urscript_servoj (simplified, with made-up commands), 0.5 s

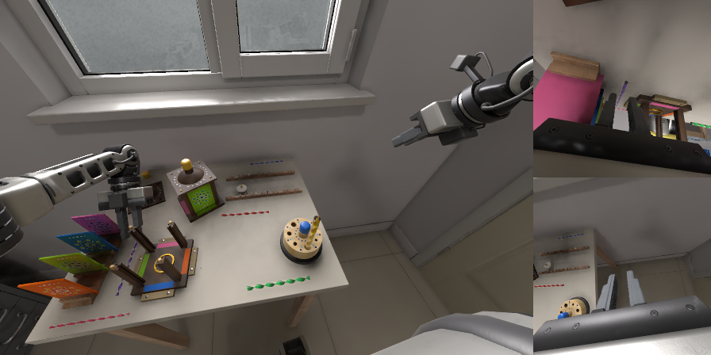R joints 44 111 -37 125 -88 57 27, 390 -421 255, 57 -1 -82, -2 -100 0, 18. L joints 76 23 -97 39 -79 114 -167, 453 268 36, -67 5 -74, -9 -100 0, 21. Torso joints 421. Base. Camera 120 -21 473, 71 -18 -68, -25 -97 0
right: servoj([0.7691, 1.9379, -0.6485, 2.1864, -1.5368, 0.9866, 0.4712])
right: rq_move(213)
left: servoj([1.3293, 0.3930, -1.6945, 0.6806, -1.3875, 1.9816, -2.9231])
left: rq_move(206)
set_torso([0.421])
set_base([0.000, 0.000, 0.0000])

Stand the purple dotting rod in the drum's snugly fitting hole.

right: servoj([0.7680, 1.9363, -0.6472, 2.1860, -1.5374, 0.9879, 0.4722])
left: servoj([1.2885, 0.3560, -1.7023, 0.6035, -1.4005, 1.9486, -2.9589])
set_base([0.000, 0.000, -0.0001])
